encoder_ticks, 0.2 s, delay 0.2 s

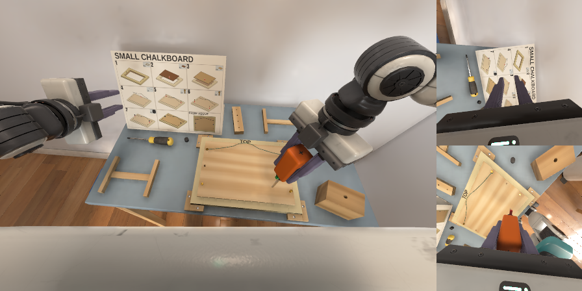R joints 86 59 -83 132 98 -85 -40, 312 -169 196, -8 18 -98, -92 -40 0, 42. L joints 23 75 -31 141 24 -66 -25, 501 296 251, 85 -1 -52, 52 -1 85, 30. Torso joints 393. Base. Head 0 57. Camera 140 0 569, 55 0 -84, 0 -100 0
3026,2719,1106,3552,3168,1076,1590,42,2309,2896,1693,3648,2321,1299,1766,30,393,0,0,2048,2049,2695

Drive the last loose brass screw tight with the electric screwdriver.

3017,2869,1133,3557,3205,1048,1429,32,2309,2895,1693,3648,2320,1298,1766,30,393,0,0,2048,2050,2695
